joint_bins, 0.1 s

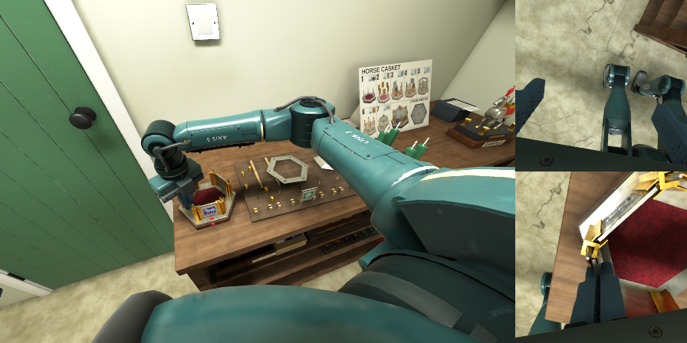R joints 83 18 -91 87 -96 86 51, 469 -28 64, -1 1 -100, 33 -94 -1, 2. L joints -7 130 21 133 127 -71 47, 304 263 233, 1 0 -100, 0 -100 0, 110. Torso joints 371. Base. Head -29 43. Camera 101 -41 484, 63 -36 -69, -49 -87 0

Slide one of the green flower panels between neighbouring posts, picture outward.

128 128 128 128 128 128 128 42 128 128 128 128 128 128 128 255 128 128 128 128 128 128
